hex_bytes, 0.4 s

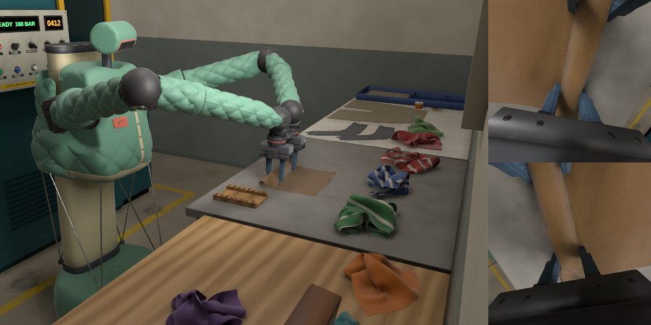R 121 575 1553, -1 100 0, 89 1 -45, 36. L 177 573 1665, 0 100 0, -89 0 45, 34. Base. Camera 1393, 1 32 95, 100 -2 0

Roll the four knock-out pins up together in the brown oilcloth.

8068008027F47FF804C4A7FF8048017FC8077FDC24800800800
